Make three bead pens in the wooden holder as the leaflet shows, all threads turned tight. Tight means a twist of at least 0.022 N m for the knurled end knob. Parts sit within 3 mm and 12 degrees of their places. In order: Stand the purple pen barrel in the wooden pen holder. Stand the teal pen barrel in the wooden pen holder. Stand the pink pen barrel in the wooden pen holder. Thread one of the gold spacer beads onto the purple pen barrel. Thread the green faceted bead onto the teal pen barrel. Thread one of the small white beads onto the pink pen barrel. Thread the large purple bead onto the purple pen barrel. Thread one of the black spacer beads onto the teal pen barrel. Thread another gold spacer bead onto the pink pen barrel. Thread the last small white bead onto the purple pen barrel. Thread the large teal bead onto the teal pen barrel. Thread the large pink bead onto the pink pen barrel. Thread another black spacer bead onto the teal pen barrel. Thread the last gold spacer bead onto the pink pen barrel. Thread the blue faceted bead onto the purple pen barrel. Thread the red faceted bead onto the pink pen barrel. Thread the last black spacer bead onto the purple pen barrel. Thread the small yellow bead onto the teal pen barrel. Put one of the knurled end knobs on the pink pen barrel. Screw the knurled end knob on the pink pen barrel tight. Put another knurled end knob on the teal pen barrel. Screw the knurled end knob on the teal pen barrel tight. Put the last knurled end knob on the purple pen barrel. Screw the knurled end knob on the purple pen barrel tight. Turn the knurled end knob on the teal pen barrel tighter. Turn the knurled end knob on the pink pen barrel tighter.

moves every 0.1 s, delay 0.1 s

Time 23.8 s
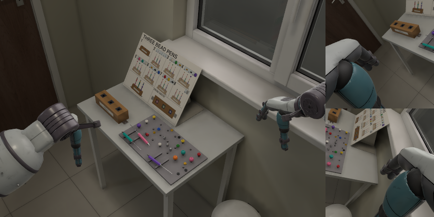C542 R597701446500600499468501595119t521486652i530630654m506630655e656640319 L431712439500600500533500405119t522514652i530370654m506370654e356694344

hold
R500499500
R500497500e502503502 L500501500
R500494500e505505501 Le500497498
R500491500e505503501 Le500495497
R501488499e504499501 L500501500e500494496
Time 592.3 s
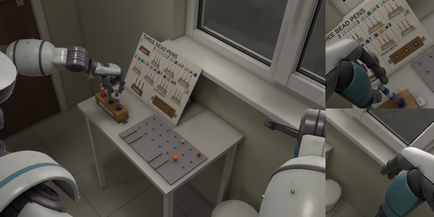C542 R591664379499600499564501577119t521486652i530630654m506630655e523628259 L452735543509599508420512441000t511456652i534428654m509446589e311675516

Lt507498500i494503500
Lt504492499i499509499
Lt502488498i501512498
Lt499490497i502511497
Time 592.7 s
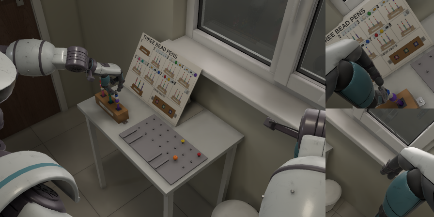C542 R591664379499600499564501577119t521486652i530630654m506630655e523628259 L452734543509599508420512441000t522458652i524427654m509446589e311675516

hold
Lt498490497
Lt497489498i503510497
Lt497488498i504511497
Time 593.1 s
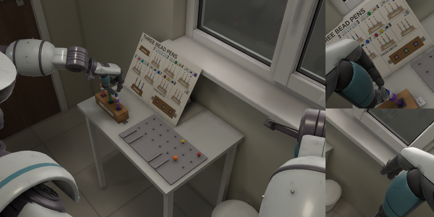C542 R591664379499600499564501577119t521486652i530630654m506630655e523628259 L452734543509599508420512441000t521456652i525429654m509446589e311675516

Lt497487498i505511497
Lt498488498i504512497
Lt499488498
Li501507498
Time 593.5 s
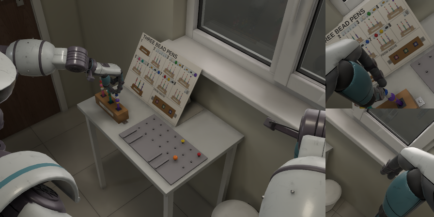C542 R591664379499600499564501577119t521486652i530630654m506630655e523628259 L452734543509599508420512441000t517451652i531435653m509446589e311675516

Lt494501500i504495502
Lt491504500i506493502
Lt492505500i506491502
Lt497506500i502492501
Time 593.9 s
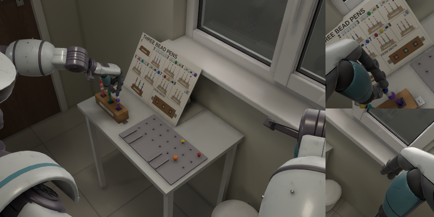C542 R591664379499600499564501577119t521486652i530630654m506630655e523628259 L452734543509599508420512441000t512449652i534437653m509446589e311675516

Lt505508500i495492500
Lt511509500i489492500
Lt513507500i488494500
Lt509501500i492500500
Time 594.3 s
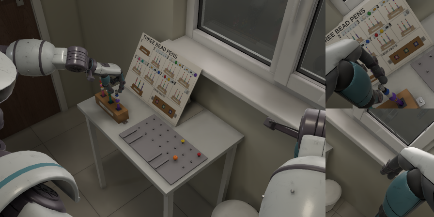C542 R591664379499600499564501577119t521486652i530630654m506630655e523628259 L452734543509599508420512441001t514458653i532426654m509446589e311675516

Lt505494499i497507499
L500501500t502488498i501512498
Lt499488497i502512497
hold
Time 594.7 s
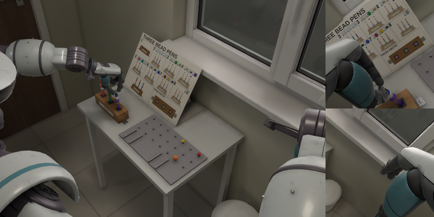C542 R591664379499600499564501577119t521486652i530630654m506630655e523628259 L452735543509599508420512441000t523457652i524428654m509446589e311675516

Lt498490497i502510497
Li503510497
Lt497489498i504511497
Lt497488498i505511497
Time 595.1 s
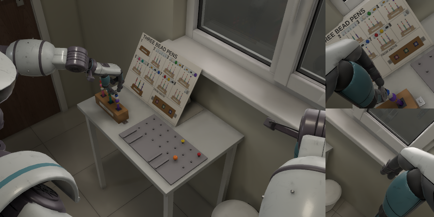C542 R591664379499600499564501577119t521486652i530630654m506630655e523628259 L452735543509599508420512441000t521456652i525429654m509446589e311675516

Lt496488498i504512497
Lt499488498i503511497
Lt499490498i501508498
Lt494500500i503496502
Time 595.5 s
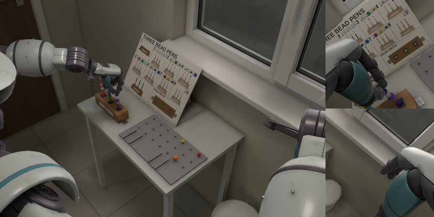C542 R591664379499600499564501577119t521486652i530630654m506630655e523628259 L452735543509599508420512441000t517449652i531438652m509446589e311675516

Lt492503500i505493502
Lt491505500i506492502
Lt496505500i504493501
Lt503507500i498493500
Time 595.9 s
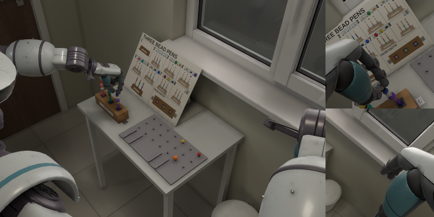C542 R591664379499600499564501577119t521486652i530630654m506630655e523628259 L452735543509599508420512441000t509451652i536434654m509446589e311675516

Lt510508500i491492500
Lt513508500i487493500
Lt510504500i490498500
Lt506497499i495504499
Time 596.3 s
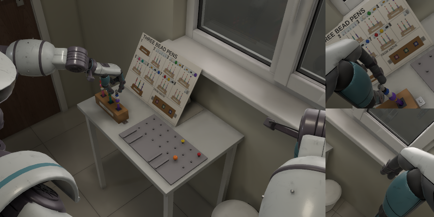C542 R591664379499600499564501577119t521486652i530630654m506630655e523628259 L452735543509599508420512441003t517459652i529425654m509446589e311675516

Lt503490498i500510498
Lt502487498i502512498
Lt499490498i502511498
hold
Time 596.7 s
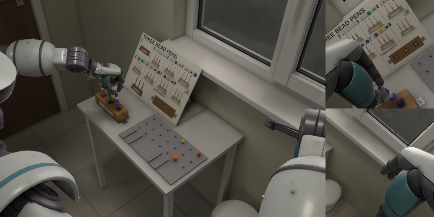C542 R591664379499600499564501577119t521486652i530630654m506630655e523628259 L452735543509599508420512441000t522457652i524428654m509446589e311675516

Lt498490497i503510496
Lt497489497i503510496
Lt497488497i504511496
Lt497488498i504511497
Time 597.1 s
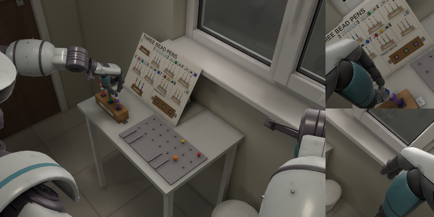C542 R591664379499600499564501577119t521486652i530630654m506630655e523628259 L452735543509599508420512441000t521456652i527429654m509446589e311675516

Lt497488498i503512497
Lt499489498i502510497
Lt500490498i501507498
Lt493501500i504495502
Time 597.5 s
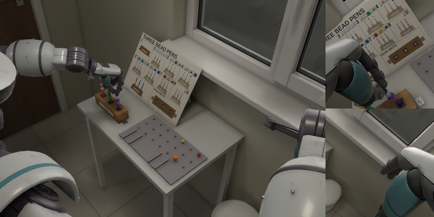C542 R591664379499600499564501577119t521486652i530630654m506630655e523628259 L452735543509599508420512441000t517449652i531438652m509446589e311675516

Lt491504500i506492502
Lt492505500
Lt499507500i501492501
Lt506509501i494492501
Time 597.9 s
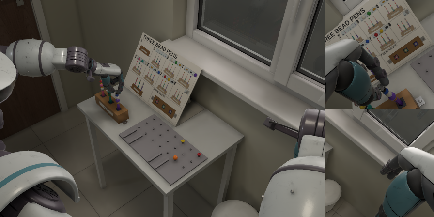C542 R591664379499600499564501577119t521486652i530630654m506630655e523628259 L452735543509599508420512441000t509451652i537433654m509446589e311675516

Lt512508500i489492500
Lt512506500i488495500
Lt508499499i493501499
Lt504493499i498508499
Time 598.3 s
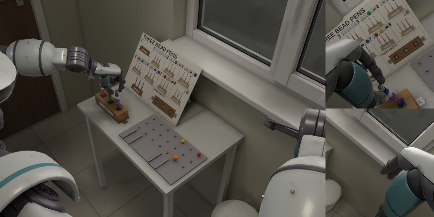C542 R591664379499600499564501577119t521486652i530630654m506630655e523628259 L452735543509599508420512441004t519460652i527424654m509446589e311675516

Lt502488498i501512498
Lt500489498i502512498
Lt499490498
Lt498490497
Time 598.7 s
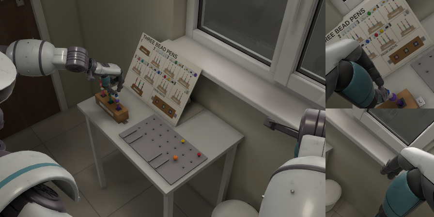C542 R591664379499600499564501577119t521486652i530630654m506630655e523628259 L452735543509599508420512441000t522456652i524428654m509446589e311675516

Lt498490497i503510496
Lt497489497i504511496
Lt497488498i505511497
Lt497487498i504511497
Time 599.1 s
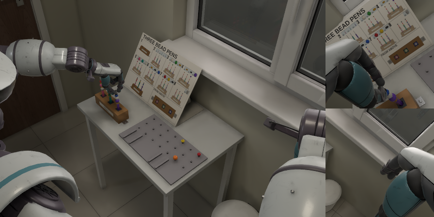C542 R591664379499600499564501577119t521486652i530630654m506630655e523628259 L452735543509599508420512441000t520455652i527430654m509446589e311675516

Li503510497
Lt499490498i501507498
Lt494501500i503496502
Lt491503500i505493502
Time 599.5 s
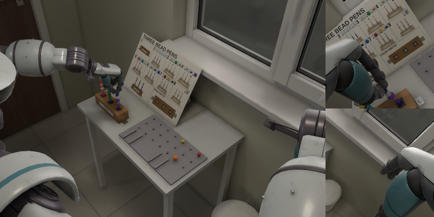C542 R591664379499600499564501577119t521486652i530630654m506630655e523628259 L452735543509599508420512441000t517448652i532439652m509446589e311675516

Lt492505500i506492502
Lt497506500i503493501
Lt504508500i497493500
Lt510508500i490492500
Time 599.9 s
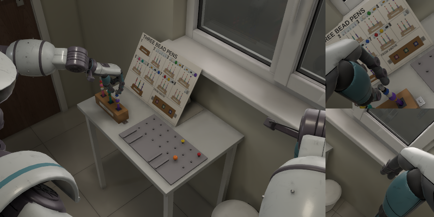C542 R591664379499600499564501577119t521486652i530630654m506630655e523628259 L452735543509599508420512441000t508452652i537432654m509446589e311675516

Lt513507500i488493500
Lt510502500i491498500
Lt506496499i496505499
Lt502489498i500511498
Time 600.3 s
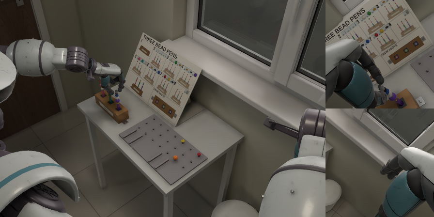C542 R591664379499600499564501577119t521486652i530630654m506630655e523628259 L452735543509599508420512441005t520460652i527424654m509446589e311675516

Lt501488498i501512498
Lt498490498i501510498
Li502510498
L500501500t498490497i503510497
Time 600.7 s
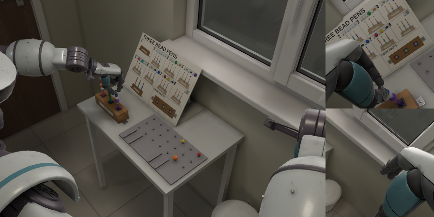C542 R591664379499600499564501577119t521486652i530630654m506630655e523628259 L452735543509599508420512441000t522456652i524428654m509446589e311675516

Lt497489497i504511496
Lt497488497i505511496
Lt497488498i504511497
Lt499489499i503510498
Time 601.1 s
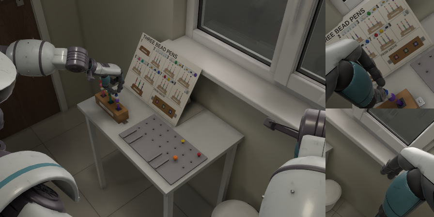C542 R591664379499600499564501577119t521486652i530630654m506630655e523628259 L452735543509599508420512441000t518454652i528431654m509446589e311675516

Lt499490499
Li501505499
Lt492502500i504494502
Lt490504500i506492502
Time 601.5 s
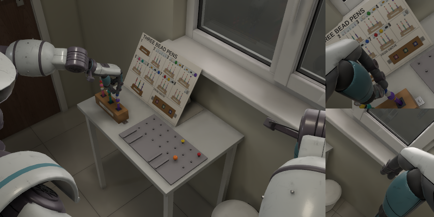C542 R591664379499600499564501577119t521486652i530630654m506630655e523628259 L452735543509599508420512441000t517448653i532440652m509446589e311675516

Lt492506500i505491502
Lt500508500i500492501
Lt508509500i493492500
Lt513508500i488493500
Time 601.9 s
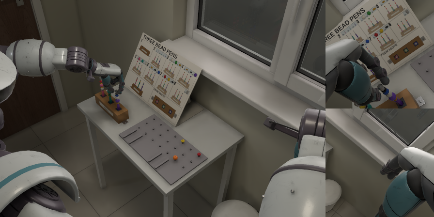C542 R591664379499600499564501577119t521486652i530630654m506630655e523628259 L452735543509599508420512441000t508453653i537431654m509446589e311675516

Lt512504500i490496500
Lt507498499i494502499
Lt504491498i499509498
Lt502488498i501512498
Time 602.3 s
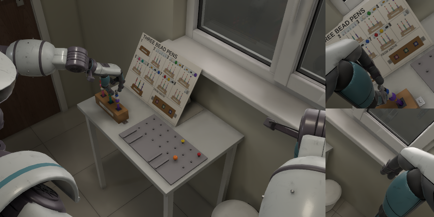C542 R591664379499600499564501577119t521486652i530630654m506630655e523628259 L452735543509599508420512441004t522460652i525425654m509446589e311675516

Lt499490498i501511498
hold
Lt498490497i503510496
Lt498489497
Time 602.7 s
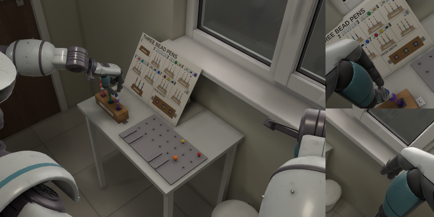C542 R591664379499600499564501577119t521486652i530630654m506630655e523628259 L452735543509599508420512441000t522456653i524429655m509446589e311675516

Lt497488497i505510496
Lt497488497i504511497
Lt498488498i504511498
Lt499489498i502509498
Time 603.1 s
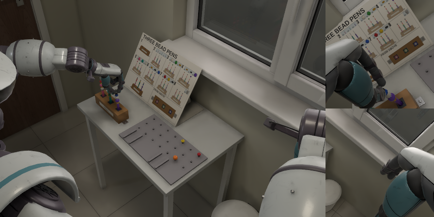C542 R591664379499600499564501577119t521486652i530630654m506630655e523628259 L452735543509599508420512441000t518453652i530432653m509446589e311675516

Lt499491499i501506499
Lt493501501i503495502
Lt490504500i505493502
Li506492502
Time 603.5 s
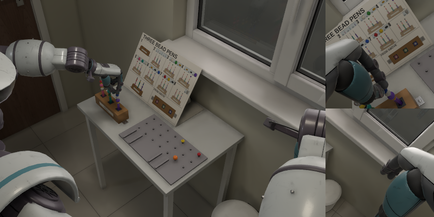C542 R591664379499600499564501577119t521486652i530630654m506630655e523628259 L452735543509599508420512441000t516448653i532439653m509446589e311675516

Lt497506500i502493501
Lt505508500i495492500
L500500500t511509500i489492500
Lt513507500i488494500
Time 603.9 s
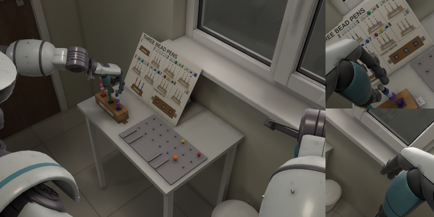C542 R591664379499600499564501577119t521486652i530630654m506630655e523628259 L452735543509599508420512441000t509455653i535429654m509446589e311675516

Lt509501500i492500500
Lt505494499i497507499
Lt503488498i501512498
Lt499488497i502512497
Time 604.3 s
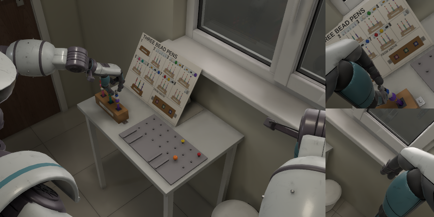C542 R591664379499600499564501577119t521486652i530630654m506630655e523628259 L452735543509599508420512441002t522459652i524426654m509446589e311675516

hold
Li502510497
Lt498490498i503510497
Lt497489498i504511497
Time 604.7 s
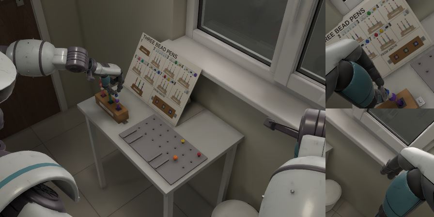C542 R591664379499600499564501577119t521486652i530630654m506630655e523628259 L452735543509599508420512441000t521456652i524429654m509446589e311675516

Lt497488498i505511497
Lt497488498i504512497
Lt499488498i503510497
Lt499490498i501508498
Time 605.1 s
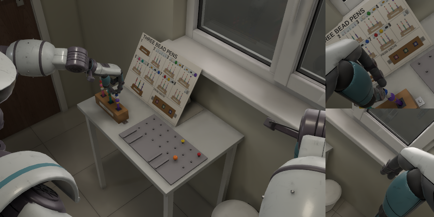C542 R591664379499600499564501577119t521486652i530630654m506630655e523628259 L452735543509599508420512441000t517452652i530434654m509446589e311675516

Lt494500500i503496502
Lt492503500i505494502
Lt491504500i506492502
Lt496505500i504493501
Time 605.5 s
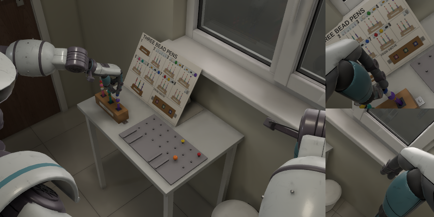C542 R591664379499600499564501577119t521486652i530630654m506630655e523628259 L452735543509599508420512441000t512450652i534437654m509446589e311675516

Lt502507500i498493500
Lt509508500i491492500
Lt513507500i487493500
Lt511503500i490497500
